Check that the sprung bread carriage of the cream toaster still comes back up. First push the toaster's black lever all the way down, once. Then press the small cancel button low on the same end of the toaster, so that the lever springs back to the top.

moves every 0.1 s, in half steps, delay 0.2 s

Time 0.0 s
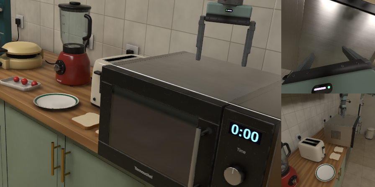C519 R560556488500600500403500523110e508476472

hold
B501504500
B503514500
B506528500
B508541500
B510550500
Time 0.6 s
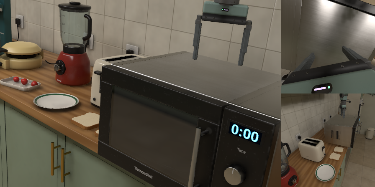C519 R555556491500600500403500523110e502476475

B511555500
B511557500
B511555500
B510549500
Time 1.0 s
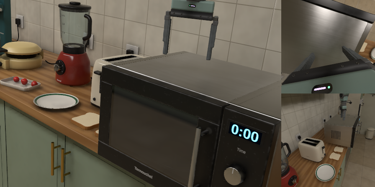C519 R532556501500600500403500523110e480476485

B508540500
B506529500
B503516500
hold
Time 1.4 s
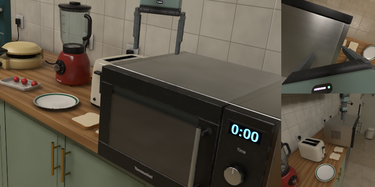C519 R515557509500600500403500523110e462476493

hold
hold
hold
hold
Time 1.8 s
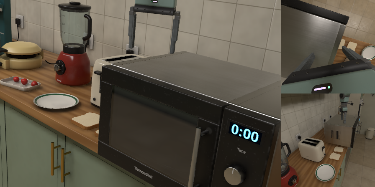C519 R514556509500600500403500523110e462476493

R493496517499502496460
R488492539495506491460
R476490565496510485460
R470488580497514481460
R462492591499516478460
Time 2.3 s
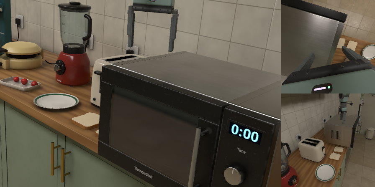C519 R512555515504600498403505526103e455478499

R459500595504518476460
R453512594508518477460
R454516592512516475460
R452526588516516476460
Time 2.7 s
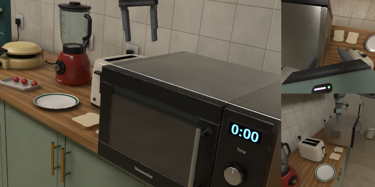C519 R504555534520598497409519538067e439484511

R451532580519514479460
R467524558517510484460
R481514530510506489465e464526499
R498506516507506491500e488546486
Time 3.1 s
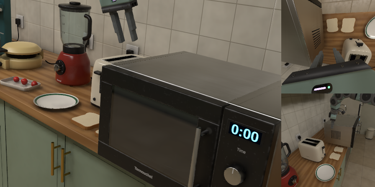C519 R493561552534594505418527550031e423492516

R491510517507502493500e501564478
R485518518505500495500e504562476
R481520517505500497500e500544484
R487516518507502497500e498530488
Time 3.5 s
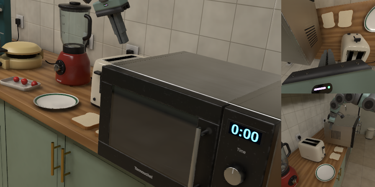C519 R491562557540591509421530554000e421503512

R489512519507502497500e500526490
R487516518509502495500e502534484
R482524526513504494500e508550471
R475532533517504493500e507556465
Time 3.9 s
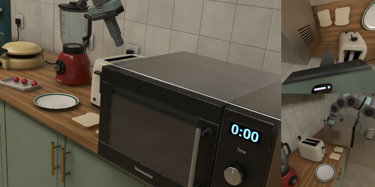C519 R488566561543590512423529557000e421510510

R471538532517504493500e505558464
R466542539524502491500e515568458
R461552545530502490500e520590446
R455558544535502493500
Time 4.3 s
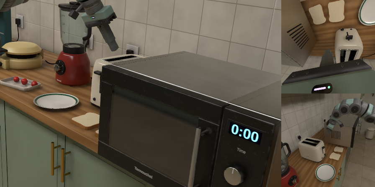C519 R482572568549585521427527563000e423523502

R453552541539498498500
R460540538539496498500
R465532533536494499500
R468520527530494501500e498562459
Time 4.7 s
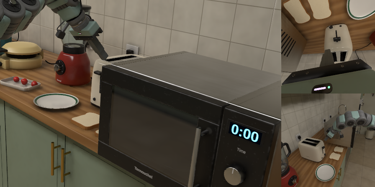C519 R473583577553575540428514568000e423539492

R480512515522494499500e499548469
R488500512514496500500
hold
hold
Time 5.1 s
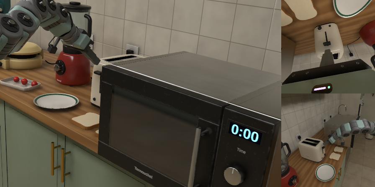C519 R466587582551565556426501567000e423548486

hold
hold
hold
hold
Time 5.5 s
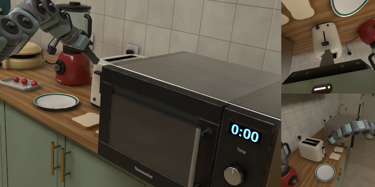C519 R467587582551565557426500567000e423548486

R502500498
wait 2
R502504500
R506516501
R510532502
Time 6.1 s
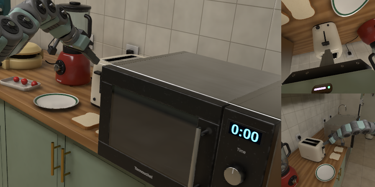C519 R467587582551565557426500567000e423548486

R508546501
R504554503
R502562500
R500562498
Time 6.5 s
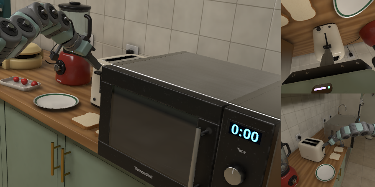C519 R469595583551565557426500567000e422552486

R498558500
R498554498
R496542499
R498532498
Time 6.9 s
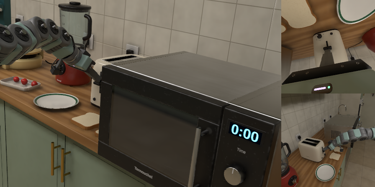C519 R469608583551565557426500567000e418558487

R500516500
hold
hold
hold
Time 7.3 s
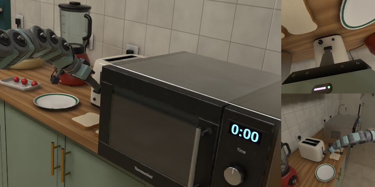C519 R469613583551564557426500567000e417560487

R485498492
R470494481500500500500
R458500473
R451508474
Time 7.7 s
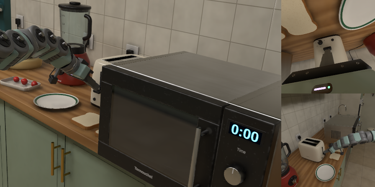C519 R466613581551564557426500567000e417560484

R459534490
R475560502
R486568514
R497566520
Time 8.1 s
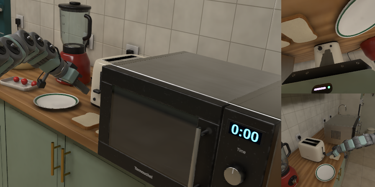C519 R458620578551564557426500567000e413565481

R510544530
R523518538
R525504532
R518498525
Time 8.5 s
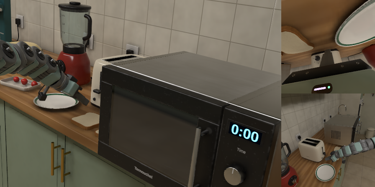C519 R460630584551564557426500567000e407566491

R516500517
R512498516
R507500507
hold
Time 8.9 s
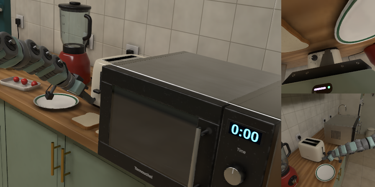C519 R464630588551564557426500567000e406562499

hold
R491496491
R479492477500500500540
R468488461500500500540
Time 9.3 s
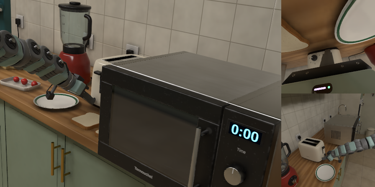C519 R463630588551565557426500567000e406563497

R460480456502500500540e521514428
R459470451502500500540e527504429
R461452454500498500540
R466436456500500500540
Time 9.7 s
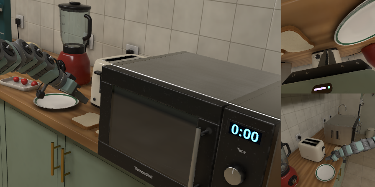C519 R455625578552564557426500567015e411566482

R473420464500500500540
R480414469500500500540
R482418471500500500540
R486430474500500500540
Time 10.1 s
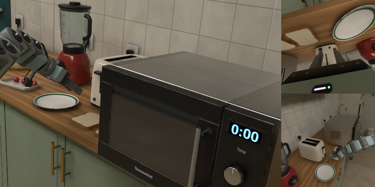C519 R449609569551564557426500567051e417561472

R491450480498500500540
R493470491498500500540
R497486495498500500532
R498496498500500500500e504492499
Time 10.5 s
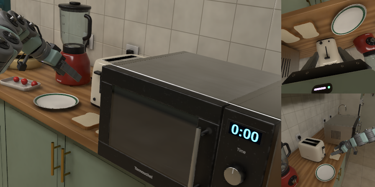C519 R446597565551564557426500567087e419556469

hold
hold
hold
hold
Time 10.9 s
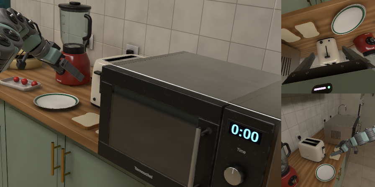C519 R446597565551564557426500567110e420555469

hold
hold
hold
hold
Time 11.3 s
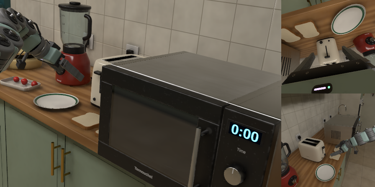C519 R446597565551564557426500567110e420555469

hold
hold
hold
hold
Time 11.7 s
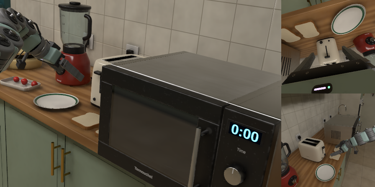C519 R446597565551564557426500567110e420555469

done
